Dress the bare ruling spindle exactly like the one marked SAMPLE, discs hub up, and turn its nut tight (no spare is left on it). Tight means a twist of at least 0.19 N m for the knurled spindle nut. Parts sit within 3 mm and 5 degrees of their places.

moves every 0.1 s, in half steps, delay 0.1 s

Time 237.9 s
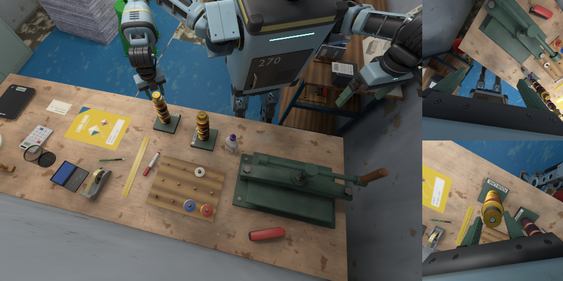C565 R439693393500600500589500545046e439617468 L604631340500600500402500480110e658611384

R500500500500404500500
R500500500500396500500
R500500500500396500500e494522507
R500502500500394500500
R500502500500394500500
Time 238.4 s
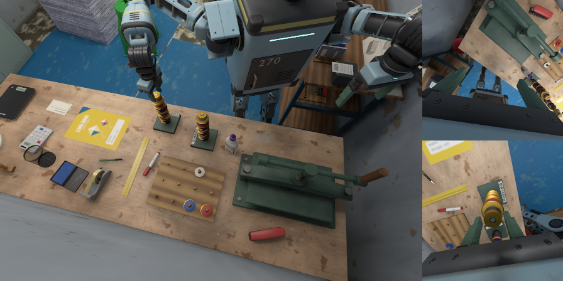C565 R439693393500600500512500599046e438623470 L604631340500600500402500480110e658611384

R501500502499396503500e496520506
R500500500498396501500
R500500500500394500500
R500500500501394502500e498518501
R500500500501394502500
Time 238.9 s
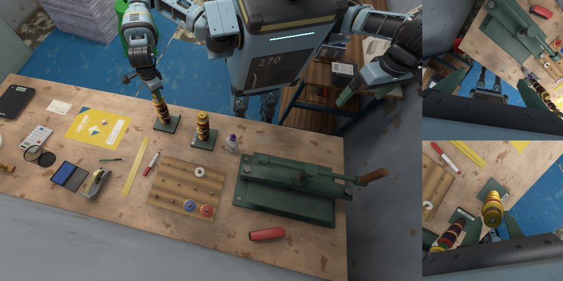C565 R439693393500600500431500572046e437626470 L604631340500600500402500480110e658611384

R500500500500394500500
R500500500500396500500e497518503
R501500502500396500500
R500500500500396500500
R500500500500394500500e496516501
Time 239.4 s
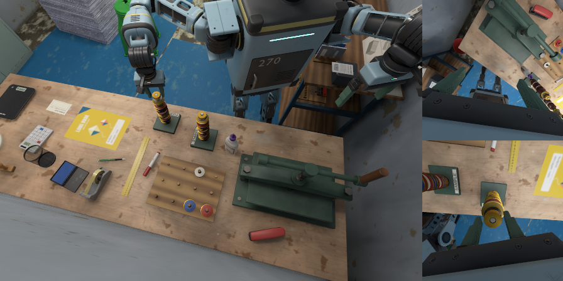C565 R439693393500600500401500483046e436631471 L604631340500600500402500480110e658611384

R500500500500394500500
R500500500500394500500
R500500500500394500500e496516501
R500500500498396501500
R500500500498396501500
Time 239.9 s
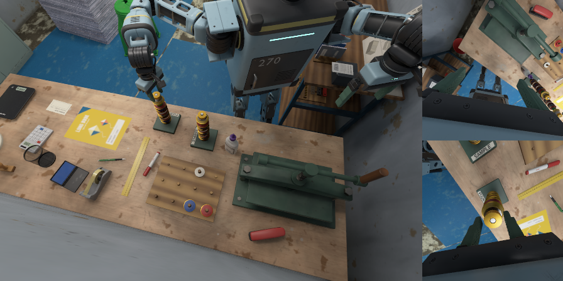C565 R439693393500600500460500408046e436635471 L604631340500600500402500480110e658611384

R500502500501394502500e497512499
R500500500501394502500
R500500500500394500500e497514499
R500500500500396500500
R500500500500396500500e497512499
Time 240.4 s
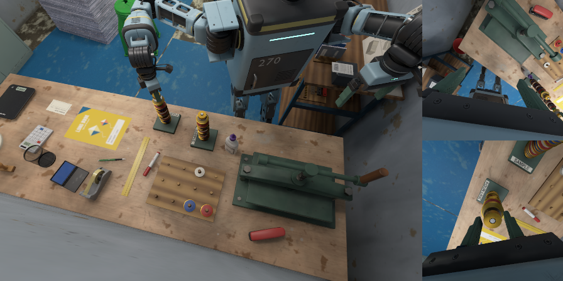C565 R439693393500600500554500416046e435638471 L604631340500600500402500480110e658611384

R500500500500394500500
R500500500500418500500
R500500500500460500500
hold
hold
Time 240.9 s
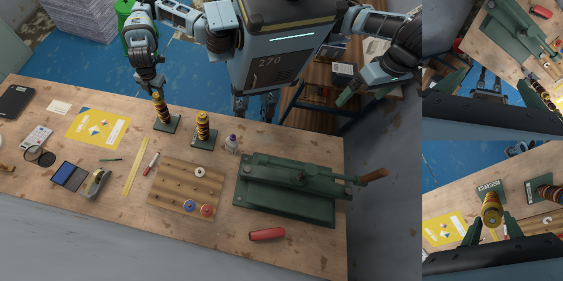C565 R439693393500600500595500467046e435640471 L604631340500600500402500480110e658611384

R500500500500500500478
hold
hold
hold
R500500500500524500500e500504500
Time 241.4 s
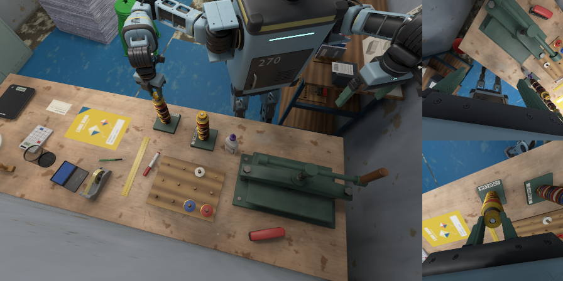C565 R439693393500600500595500468032e435640471 L604631340500600500402500480110e658611384

R500500500500566500500
R500500500500596500500e500494500
R500500500500606500500
R500500500500606500500e502490499
R500500500502606499500
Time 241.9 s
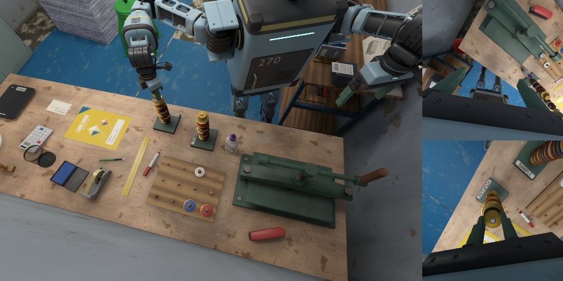C565 R439693393500600500550500413032e435638471 L604631340500600500402500480110e658611384

R500500500500606500500e502490499
R500500500500608500500
R500500500501606497500e502490499
R500500500499606498500
R500500500499606498500e503490501
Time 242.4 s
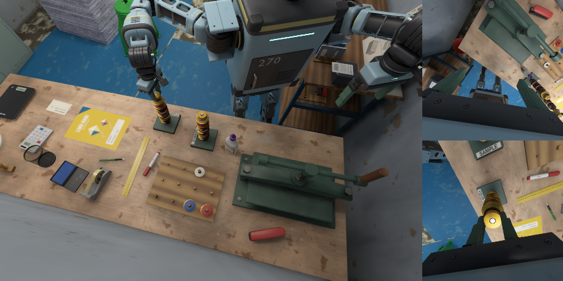C565 R439693393500600500447500415032e436634471 L604631340500600500402500480110e658611383

R500500500499608498500
R500500500499606498500e500490500
R500500500499606498500
R500500500499608498500e503488501
R501500502499606498500
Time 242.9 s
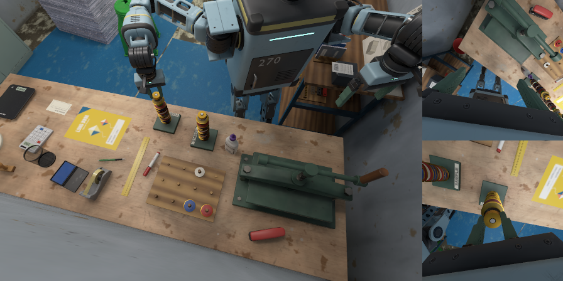C565 R439693393500600500401500489032e436632471 L604631340500600500402500480110e658611384

R500500500499606498500e504488500
R500500500499606498500
R500500500499606498500e504488499
R500500500499606498500
R500500500499608498500e503486501
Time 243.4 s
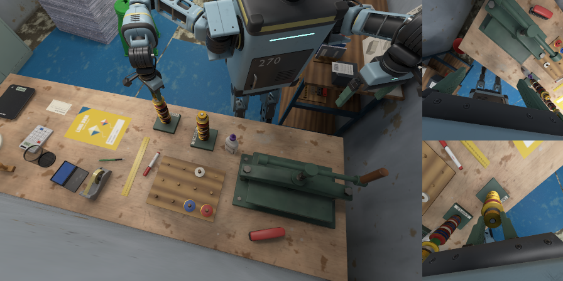C565 R439693393499600500444500583032e437626470 L604631340500600500402500480110e658611384

R502500499499608498500
R502498499497606499500e504486500
R502498499497606499500
R502498499497606499500e506484500
R502498499497606499500
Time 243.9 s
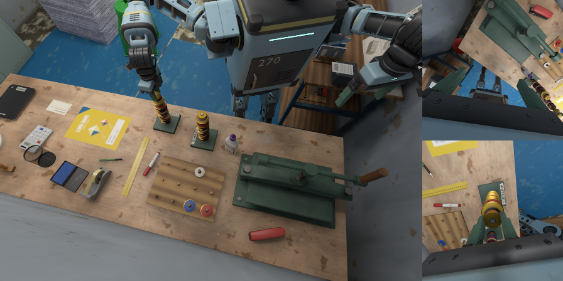C565 R439694393499600501529499596032e438623469 L603631340500600500402500480110e658611384

R502498499497606499500e506484500
R499498498497606499500
R499498498497584499500
R499498498498540501500
R499498498498510501500e500506506
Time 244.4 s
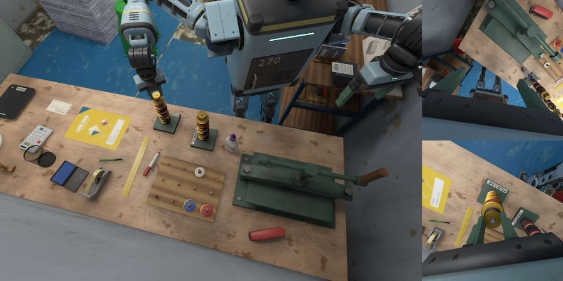C565 R439694394500600501592500540032e439617468 L604631340500600500402500480110e658611384

hold
hold
hold
hold
R499498498498500501515
R499498498498500501514
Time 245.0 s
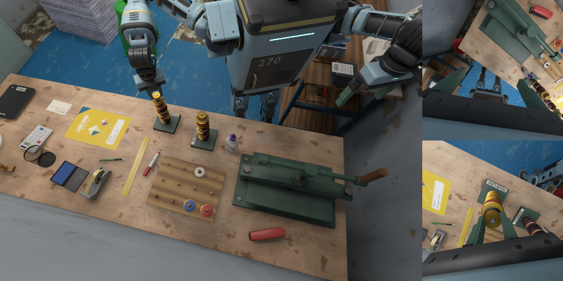C565 R439694393500600501592500539033e439618468 L604631340500600500402500480110e658611384

hold
hold
R501500502500492500500
R503500501500456500500
R502500499500418500500
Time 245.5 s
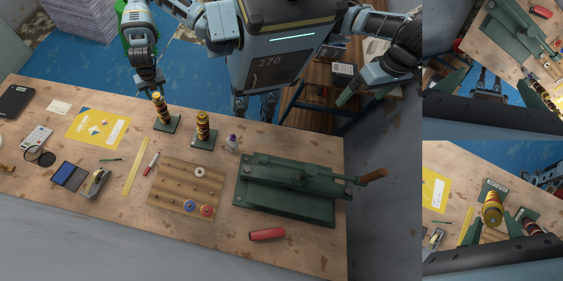C565 R439693393500600500589500545046e439618468 L604631340500600500402500480110e658611384

R500502500500398500500e494522507
R500502500500396500500
R500500500500394500500e496522506
R500500500500394500500
R500500500500394500500e496520506
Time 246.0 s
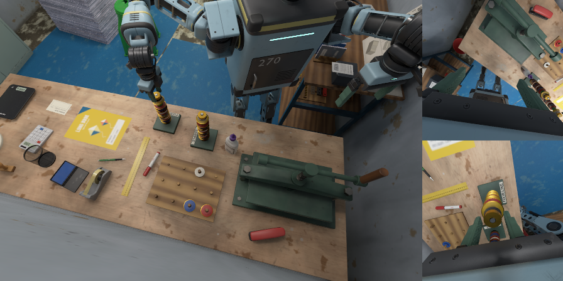C565 R439693393500600500517500599046e438623469 L604631340500600500402500480110e658611384

R500500500498394501500
R500500500499396503500
R500500500501396502500e496518501
R500500500500394500500
R500500500500394500500
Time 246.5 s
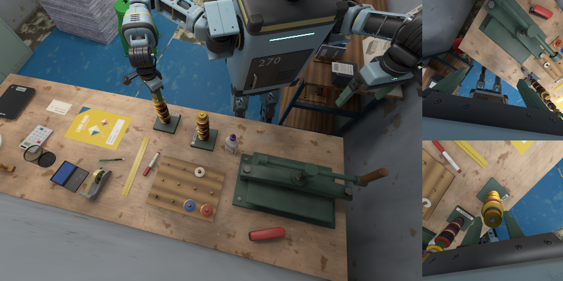C565 R439693393500600500428500569046e437627470 L604631340500600500402500480110e658611384

R500500500500394500500e496516501
R500500500500394500500
R500502500500396500500e496518501
R500500500498396501500
R500500500498394501500
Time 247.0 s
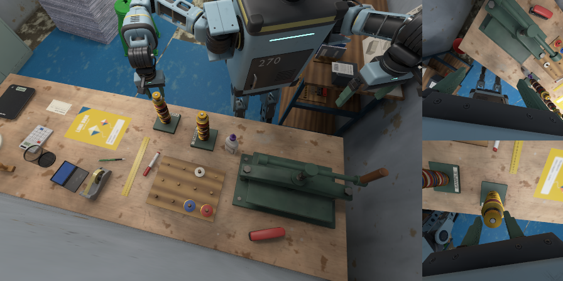C565 R439693393501600500402501478046e436632471 L604631340500600500402500480110e658611384

R501500502501394502500e496514501
R500500500501394502500
R500500500500396500500
R500500500500396500500e498514501
R500500500500394500500
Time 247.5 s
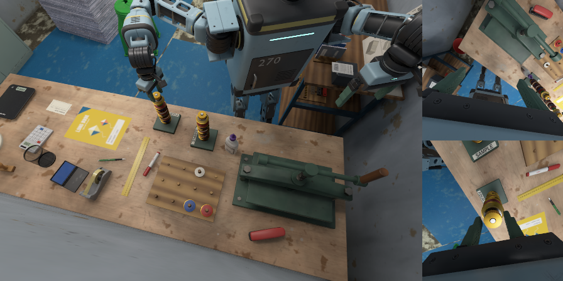C565 R439693393500600500464500407046e436635471 L604631340500600500402500480110e658611384

R500500500500394500500e497514499
R500500500500396500500
R500500500500394500500e498514501
R500500500500394500500
R500500500498396501500
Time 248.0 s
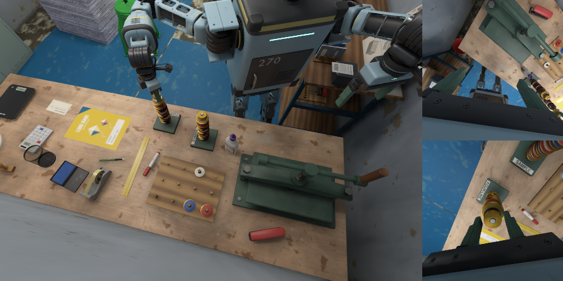C565 R439693393500600500558500419046e435638471 L604631340500600500402500480110e658611384

R500500500498402501500e498512501
R500500500501438502500
hold
R500502500500496500500
R500500500500500500478
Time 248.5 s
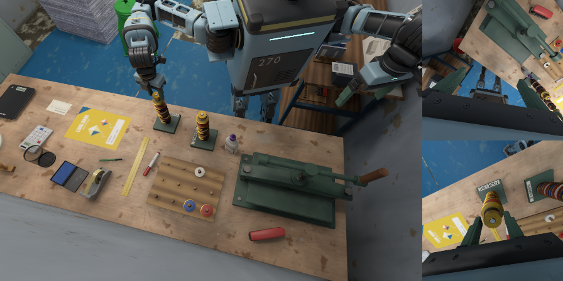C565 R439693393500600500593500463046e435640471 L604631340500600500402500480110e658611384

hold
R500500500
hold
R502500499500508500500
R500500500500544500500
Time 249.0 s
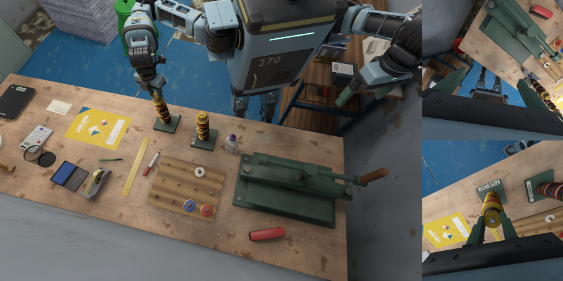C565 R439693393500600500593500462032e435640471 L604631340500600500402500480110e658611384

R500500500499582498500e503494501
R500500500499602498500
R500500500499604498500e503492501
R500500500499604498500
R500500500499606498500e502492499
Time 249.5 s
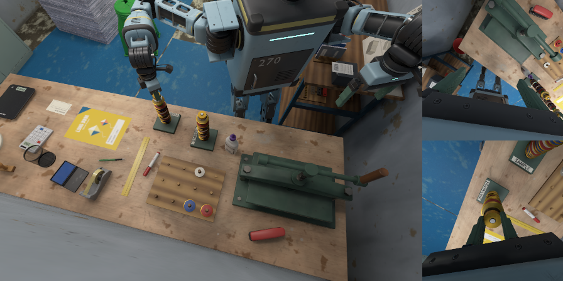C565 R439693393500600500529500404032e435637471 L604631340500600500402500480110e658611384

R500500500499606498500
R500500500499606498500e503492501
R500500500499606498500
R500500500499606498500e503492501
R500500500499604498500
